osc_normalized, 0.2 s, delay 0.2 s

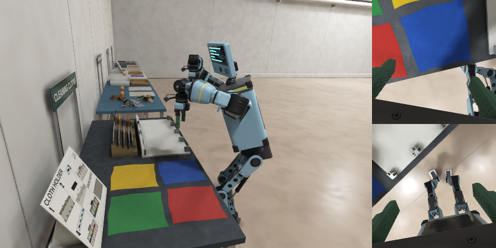R 369 4 412, -1 0 -100, -2 -100 0, 110. L 329 500 311, 0 0 -100, 0 -100 0, 110. Base. Camera 36 1670 743, 21 -92 -34, -97 -23 4

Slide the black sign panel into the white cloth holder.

[0.000, 0.000, 0.000, 0.000, 0.000, 0.000, -1.00, 0.000, 0.000, 0.000, 0.000, 0.000, 0.000, -1.00, 0.118, -0.084, 0.163]
